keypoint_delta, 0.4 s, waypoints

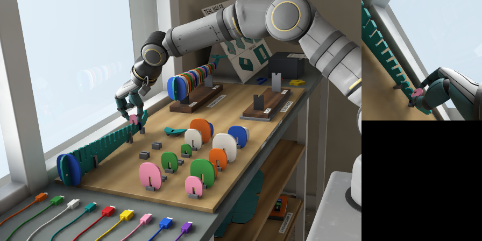R -145 386 1129, 11 97 22, -90 0 43, 10, tips 12 23 104, 13 54 105, 5 38 53. Base. Camera 457, -2 34 94, 100 6 0

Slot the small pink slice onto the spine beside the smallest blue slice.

R500500500504500498495501502t500497500i500503500m500500500 B500500500
